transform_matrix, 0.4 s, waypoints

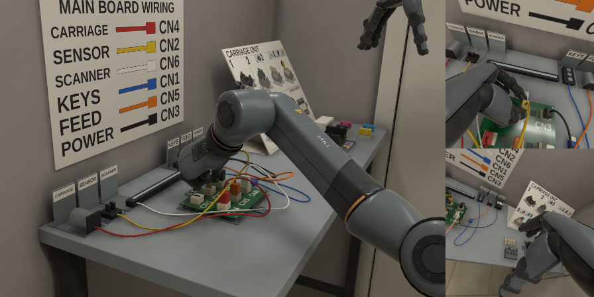R 503 11 310, 0 0 -100, 100 0 0, 96, tips 17 -13 122, 29 106 124, 6 107 125, -18 107 121. L 692 309 51, 32 -58 -75, -64 -72 28, 0, tips 12 -35 123, 25 -59 124, 6 -44 64, -14 -43 57. Base. Camera 49 827 378, 72 -62 -31, -65 -76 3
right matrix: 0.001 1.000 0.001 0.503 1.000 -0.001 0.002 0.011 0.002 0.001 -1.000 0.310; gripper: 0.096; thumb: 0.017 -0.013 0.122; index: 0.029 0.106 0.124; middle: 0.006 0.107 0.125; ring: -0.018 0.107 0.121
left matrix: 0.697 -0.639 0.325 0.692 -0.390 -0.718 -0.577 0.309 0.602 0.276 -0.749 0.051; gripper: 0.000; thumb: 0.012 -0.035 0.123; index: 0.025 -0.059 0.124; middle: 0.006 -0.044 0.064; ring: -0.014 -0.043 0.057
base: 0.000 0.000 0.000

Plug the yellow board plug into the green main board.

right matrix: 0.002 1.000 -0.001 0.505 1.000 -0.002 0.002 0.012 0.002 -0.001 -1.000 0.309
left matrix: 0.702 -0.637 0.319 0.692 -0.389 -0.718 -0.578 0.307 0.597 0.281 -0.751 0.034; thumb: 0.021 -0.060 0.113; index: 0.023 -0.034 0.113; middle: 0.006 -0.045 0.064; ring: -0.013 -0.043 0.057
